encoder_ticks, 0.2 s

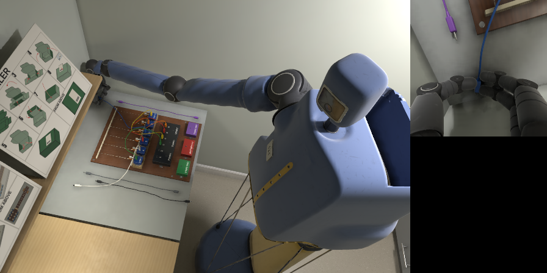R joints 47 28 19 26 -17 -78 -75, 879 -768 13, -1 1 -100, 52 85 0, 3, tips 0 -15 158, 15 11 160, -15 11 160. Torso joints 934. Base. Camera 511 478 1557, -13 -54 -83, -99 5 12
2579,2366,2266,2339,1849,1162,1197,3,0,-15,158,15,11,160,-15,11,160,934,0,0,2048

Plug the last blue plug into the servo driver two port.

2570,2363,2277,2368,1838,1141,1206,1,0,-10,156,15,7,159,-15,7,158,934,0,0,2048
